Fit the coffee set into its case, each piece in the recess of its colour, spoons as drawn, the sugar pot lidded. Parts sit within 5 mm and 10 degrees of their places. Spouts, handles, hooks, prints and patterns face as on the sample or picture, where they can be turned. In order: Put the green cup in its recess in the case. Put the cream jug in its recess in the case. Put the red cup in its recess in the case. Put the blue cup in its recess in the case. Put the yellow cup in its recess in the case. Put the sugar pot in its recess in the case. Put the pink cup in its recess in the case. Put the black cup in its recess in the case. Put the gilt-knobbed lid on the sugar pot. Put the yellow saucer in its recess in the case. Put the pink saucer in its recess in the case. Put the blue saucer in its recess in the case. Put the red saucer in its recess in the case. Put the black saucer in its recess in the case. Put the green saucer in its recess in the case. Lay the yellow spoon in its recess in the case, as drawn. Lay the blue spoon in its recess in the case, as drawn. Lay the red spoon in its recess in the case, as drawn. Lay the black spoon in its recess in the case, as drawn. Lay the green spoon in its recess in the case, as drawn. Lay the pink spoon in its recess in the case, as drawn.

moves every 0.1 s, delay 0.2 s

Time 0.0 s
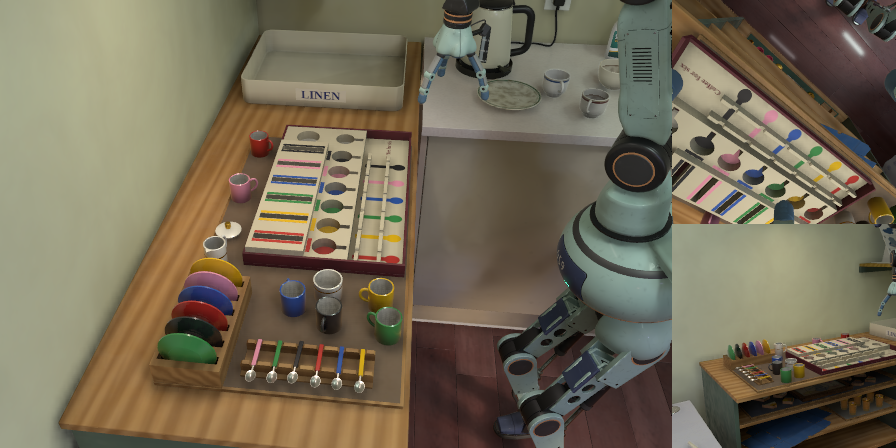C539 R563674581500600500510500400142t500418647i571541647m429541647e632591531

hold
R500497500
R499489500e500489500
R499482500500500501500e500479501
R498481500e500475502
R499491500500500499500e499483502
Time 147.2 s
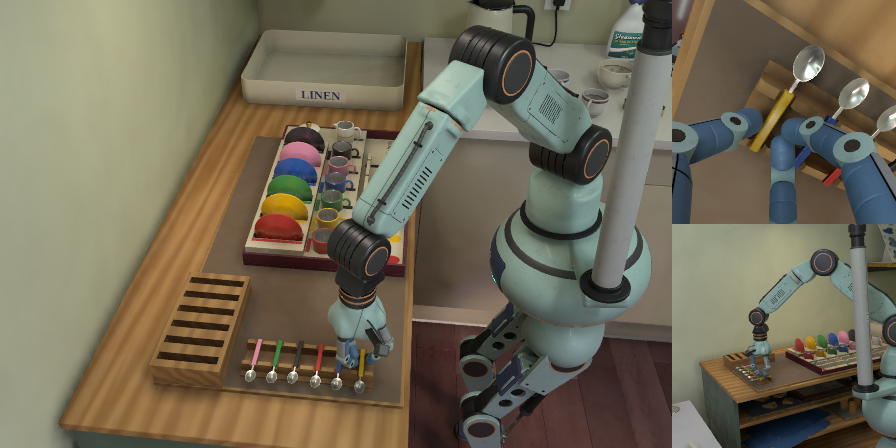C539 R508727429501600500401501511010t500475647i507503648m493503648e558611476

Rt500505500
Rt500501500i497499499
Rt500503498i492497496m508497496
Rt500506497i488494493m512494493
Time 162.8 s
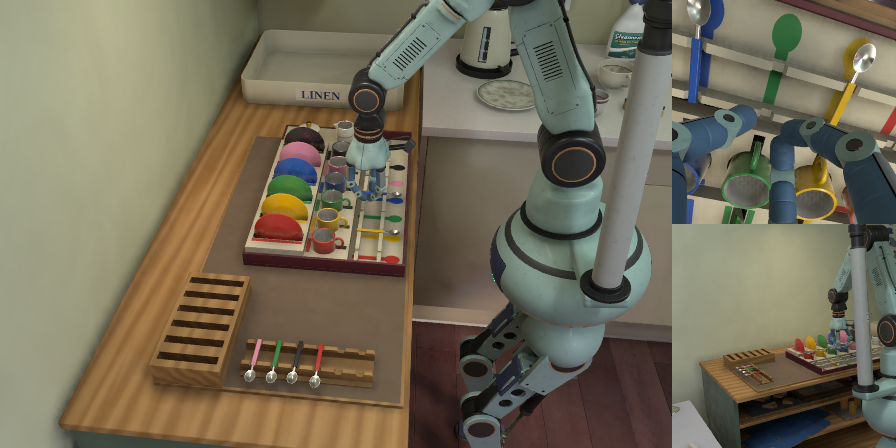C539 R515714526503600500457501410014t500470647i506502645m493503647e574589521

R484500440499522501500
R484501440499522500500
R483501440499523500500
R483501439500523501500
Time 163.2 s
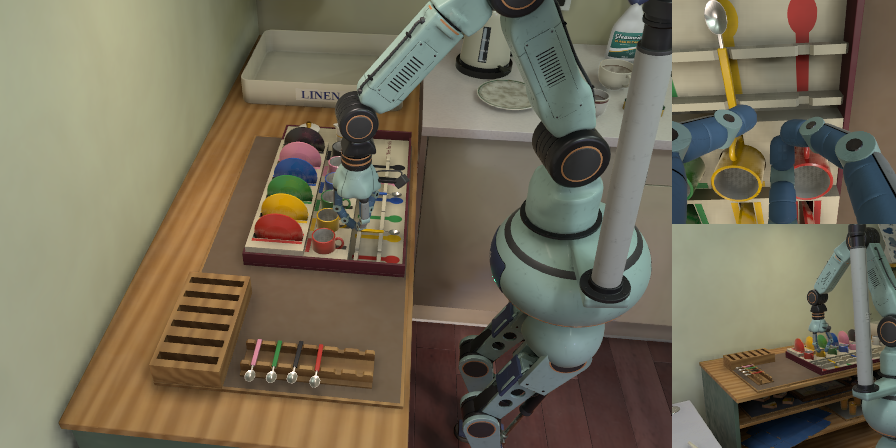C539 R508714501502600500430502428014t500470647i506502645m493503647e570592513

R483501439500523501500
R484501440499523501500
R483501440499523501500
R483501440499522501500
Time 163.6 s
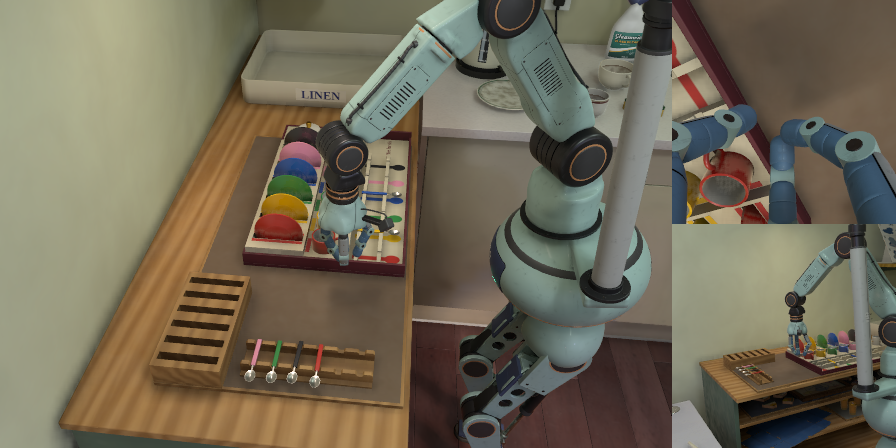C539 R502714478502600501412502453014t500470647i506502645m493503647e565595504

R483501440499522501500
R484502441499522501500
R484505442499522500500
R487515452499518500500
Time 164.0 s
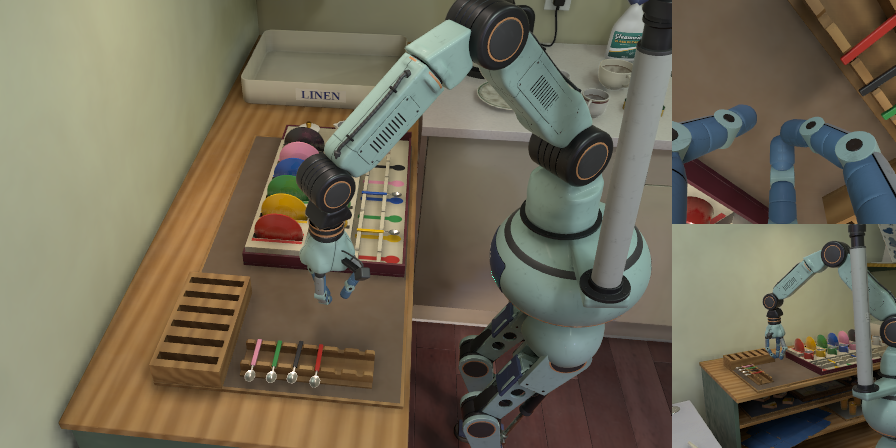C539 R494714448501600500401501489014t500470647i506502645m493503647e557606489

R490525463500514501500
R493524478500509501500
R497517491
R499508498
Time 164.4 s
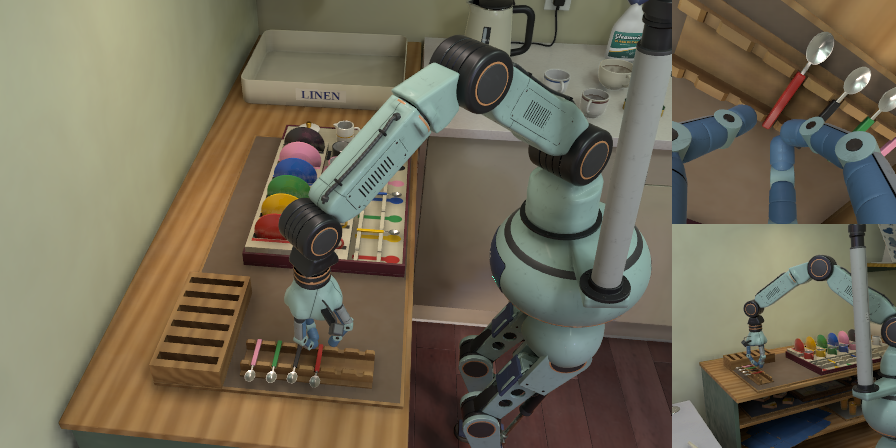C539 R490722432501600501401501511014t500470647i506502645m493503647e551618478

hold
hold
hold
R500506500t500506499i497500501m504499499
R499511500t500506499
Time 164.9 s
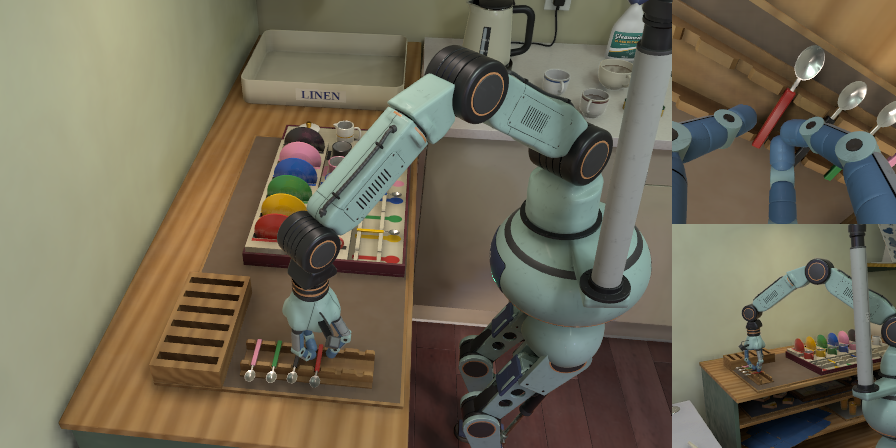C539 R489724431500600500401500511014t500470647i506502645m493503647e550619477

R499511500t500505500
R499508500t500504501
R500505500t500504501
Rt500505500
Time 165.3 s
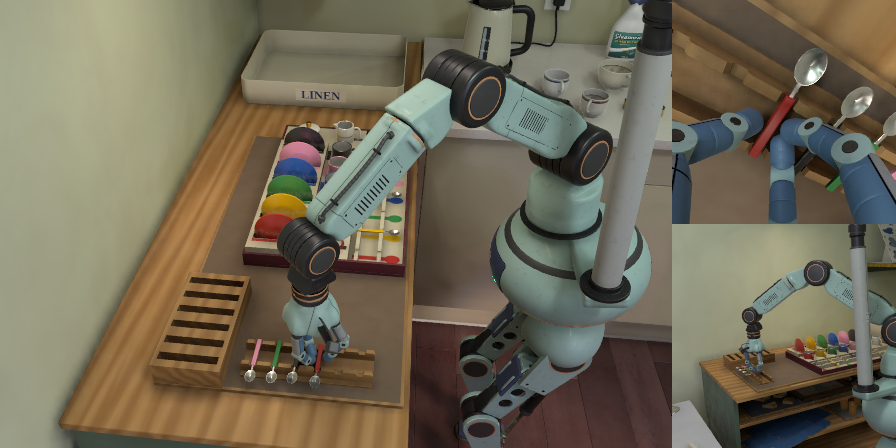C539 R489728431500600500401500511010t500476646i506502647m493503648e549621477

Rt500506499
Rt500506499
Rt500503499i494498497m506498497
R500500500t500506497i490495494m510495494
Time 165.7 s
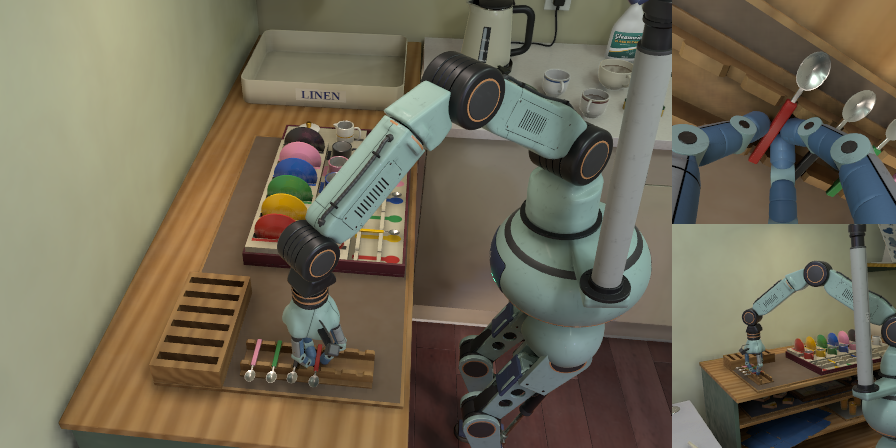C539 R489729431500600500401500511006t500481647i506503647m494503648e549621476

R500499500t500509496i487493492m514493492
R499494500t500507497i489494494m512494493
R500488501t500505498i491496495m510496495
R500480501
R501474503500499500500m510496494
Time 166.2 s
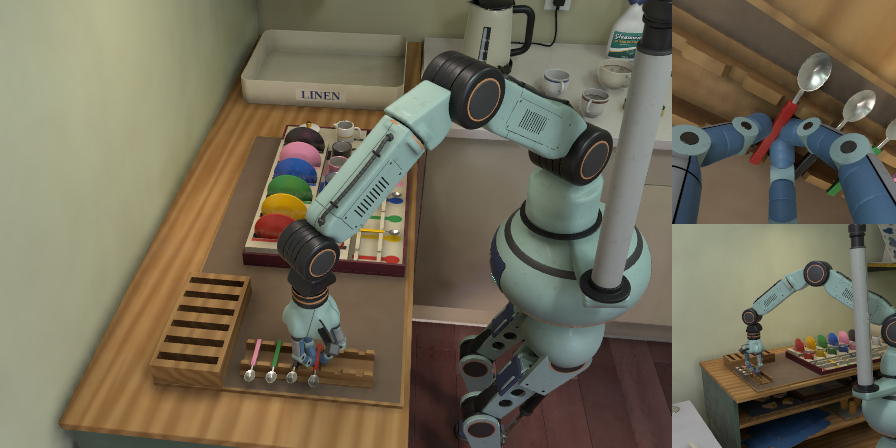C539 R489727431500600500401500511004t500482646i506502647m494502647e549620477

R505481511500493500500
R509491521500486500500
R514497535500477500500
R518499546500469500500
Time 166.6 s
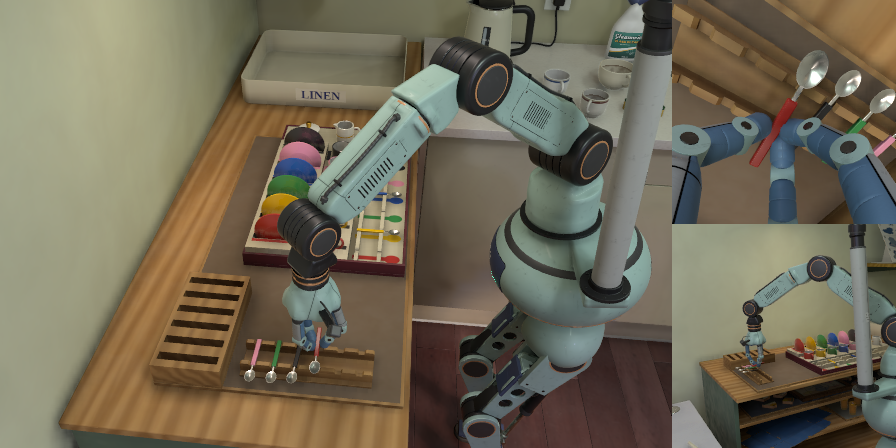C539 R491719435500600500400500503004t500482646i505502647m494502647e553613481

R521500554500464499500t500506497i490495494
R522500556501463499500t500507497i489495493m512495493
R522500555501463500500i488494492m513494492
R522500555501463500500t500508496i487494492
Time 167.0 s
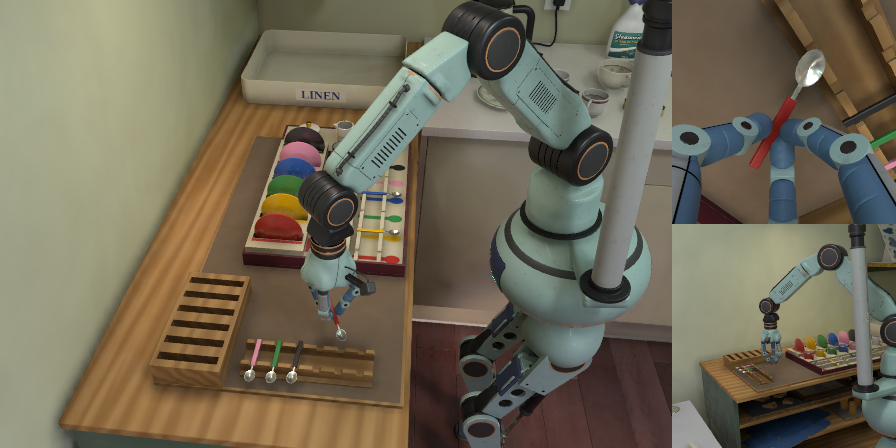C539 R498718455500600499409500458004t500482646i505502647m494502647e559602493

R522500555501463499500
R521500554501463499500
R520500552501464499500
R519501547501468499500t500507497
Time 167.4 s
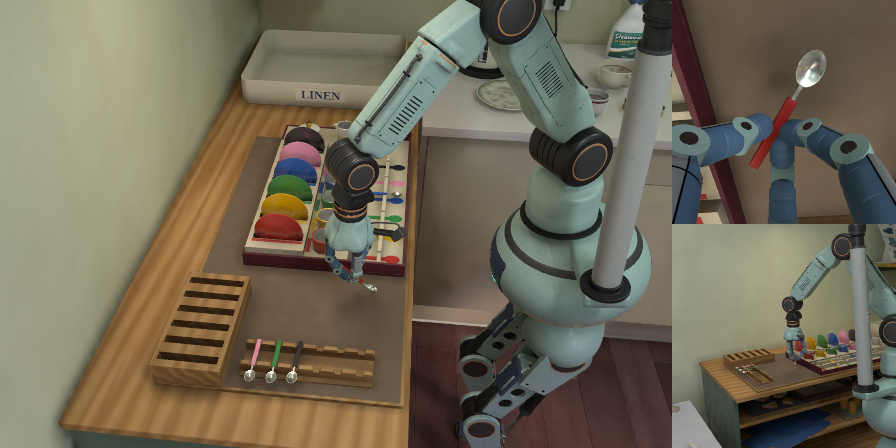C539 R508718479500600500445500416004t500482646i505502647m494502647e567594505

R514506535501476500500
R508511522501484500500
R504513510501492499500
R501513503t500505498i491496495m510496494
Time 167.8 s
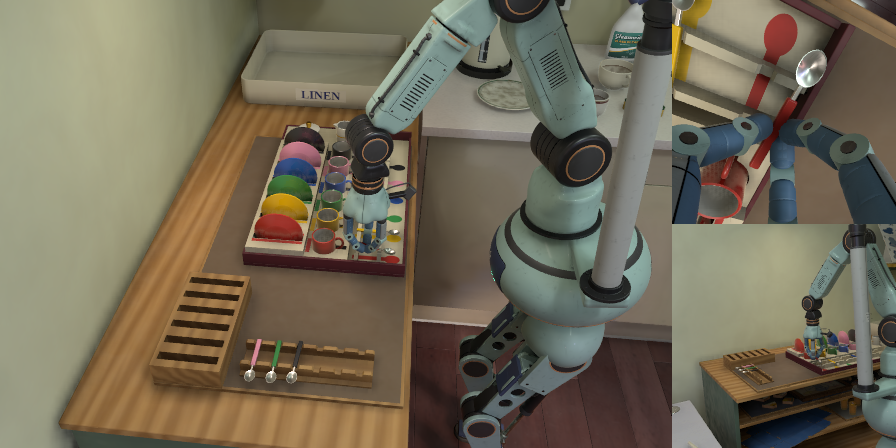C539 R515720497500600500484500401004t500482646i505502647m494502647e570591511

R500508500
hold
R500500500
hold
